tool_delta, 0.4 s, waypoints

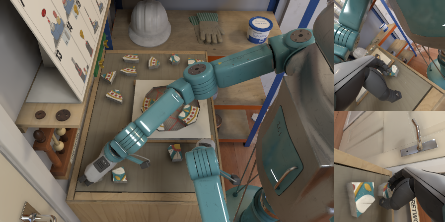R -217 813 384, -32 89 33, -72 0 -69, 36, tips 15 19 124, 21 72 126, 4 68 125. L 121 757 390, 0 100 0, -19 0 -98, 60, tips 15 -9 124, 21 -84 126, 4 -84 125. Base. Camera 842, 1 79 62, 100 -1 0

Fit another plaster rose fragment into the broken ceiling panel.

R495488466499500497485t501507499i500495499m500499500 L500500500500500500499t500500500i500500500m500500500
